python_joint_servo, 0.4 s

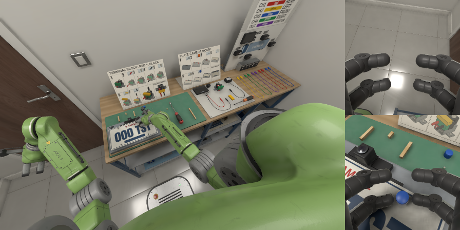R joints -15 -30 73 47 31 -46 78, 600 -2 72, 68 40 -61, 51 -86 0, 23, tips 18 -20 130, 18 19 130, -18 20 131, -18 -20 130. L joints 18 -9 58 74 4 -135 -160, 435 499 216, -10 70 -71, 99 15 0, 30, tips 18 23 130, 18 -23 131, -18 -23 130, -18 23 130. Torso joints 784. Base. Camera 99 -27 760, 52 -22 -82, -39 -92 0
right.servo_j([-0.267, -0.530, 1.275, 0.817, 0.539, -0.806, 1.354])
right.gripper.move(0.023)
right.move_thumb(0.018, -0.020, 0.130)
right.move_index(0.018, 0.019, 0.130)
right.move_middle(-0.018, 0.020, 0.131)
right.move_ring(-0.018, -0.020, 0.130)
left.servo_j([0.321, -0.162, 1.011, 1.293, 0.067, -2.352, -2.790])
left.gripper.move(0.030)
left.move_thumb(0.018, 0.023, 0.130)
left.move_index(0.018, -0.023, 0.131)
left.move_middle(-0.018, -0.023, 0.130)
left.move_ring(-0.018, 0.023, 0.130)
torso.move(0.784)
base.move(0.000, 0.000, 0.000)

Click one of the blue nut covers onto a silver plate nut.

right.servo_j([-0.265, -0.536, 1.288, 0.822, 0.540, -0.819, 1.362])
right.gripper.move(0.024)
right.move_index(0.018, 0.019, 0.131)
right.move_ring(-0.018, -0.020, 0.131)
left.move_index(0.018, -0.023, 0.130)
